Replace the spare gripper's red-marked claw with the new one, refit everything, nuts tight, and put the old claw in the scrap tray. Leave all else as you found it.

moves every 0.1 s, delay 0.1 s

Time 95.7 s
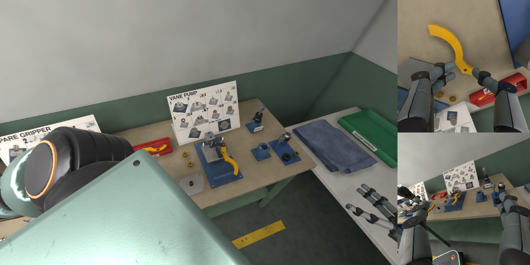C551 R631643297444516581580532550126t500425646i512574647m488574647e597617209 L456696329495596527406486532030t500524645i512477646m488477647e396600283 E546551

hold
L499499499497500499500
L500500500494500498500
L500503501489500497500
L500508501485500495500
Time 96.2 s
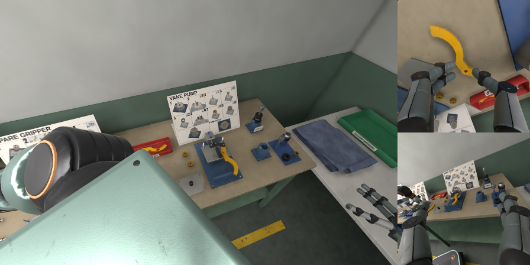C551 R631643297444516581580532550126t500425646i512574647m488574647e597617209 L456697329498598519406491533030t500524645i512477646m488477647e395597290 E546551

L500516502485500494500
L500524502487500495500
L501526500490500496500
L501523498494500498500
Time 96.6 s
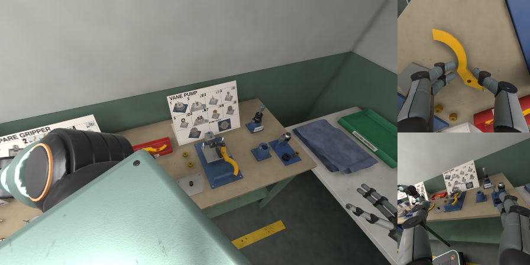C551 R631643297444516581580532550126t500425646i512574647m488574647e597617208 L456706329504600500406504533030t500524645i512477646m488477647e399601294 E546551

L500517498
L500510499
L499504499
L499501499
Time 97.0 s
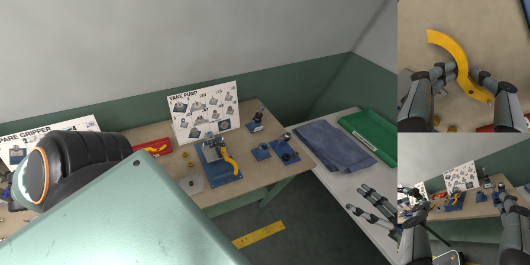C551 R631643297444516581580532550126t500425646i512574647m488574647e597617209 L456711329505600498406505533029t500524645i512477646m488477647e402606291 E546551

Lt500500501
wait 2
Lt500496500i500504500m500505500
hold
L500501498t500495500i500504500m500505500
Li500504500m500500499
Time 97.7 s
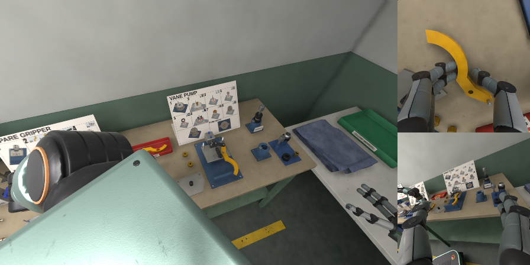C551 R631643297444516581580532550126t500425646i512574647m488574647e597617209 L456711329504600498406505533024t500522645i512480646m488480647e402606291 E546551

Lt500496500i500504500m500499500
Lt500496500i500504500
Lt500496500i500499500
Lt500496500i500499500
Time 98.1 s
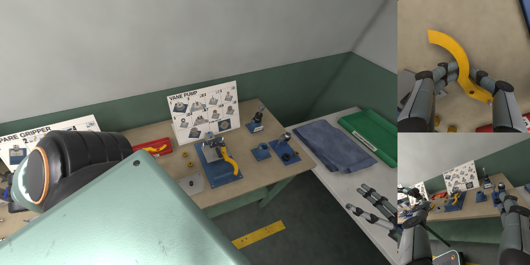C551 R631643297444516581580532550126t500425646i512574647m488574647e597617209 L456711329504600498406505533020t500519645i512483647m488480646e402607291 E546551

Lt500495500
L500499499t500494498i500505499m500505499
L501495499t500482491i500516494m500515494
L501488499t500471483i500526488m500525489
L503481500501500500500t500469480i500528486m500526487
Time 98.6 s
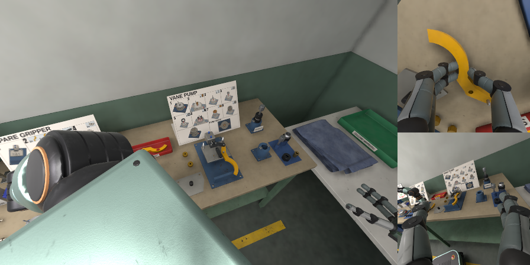C551 R631643297444516581580532550126t500425646i512574647m488574647e597617209 L457710329505600498406505533014t500514644i512484646m488483646e401606291 E546551

L511474503505500501500t500469481m500526488
L522468507510500501500
L534463512513500501500
L542463515514499499500
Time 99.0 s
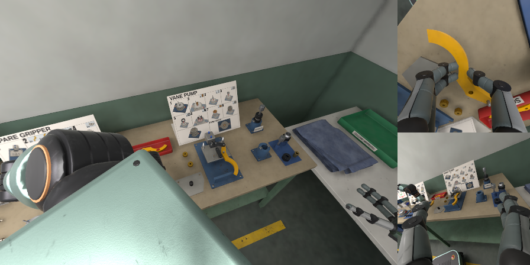C551 R631643297444516581580532550126t500425646i512574647m488574647e598617209 L465697332503599510406500533012t500513644i512484646m488483646e400603294 E546551

L548468518514499497500
L546478518511500496500
L548487519508500495500
L546495519503500495500
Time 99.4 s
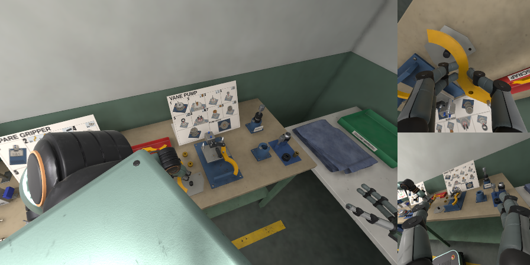C551 R631643297444516581580532550126t500425646i512574647m488574647e597617209 L484687340508596525405500532012t500513644i512484646m488483646e411617286 E546551

L548498520499500496500
L547499520496501497500
L547499520492501500500
L546499520489500502500
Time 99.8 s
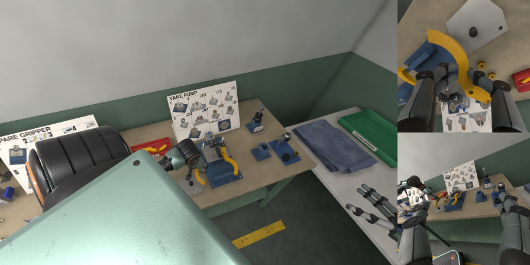C551 R631643297444516581580532550126t500425646i512574647m488574647e597617209 L504687349512597520406505533012t500513644i512484646m488483646e435631288 E546551

L542498519487500504500
L535498515487500505500
L524498510489500505500
L514499506493500503500
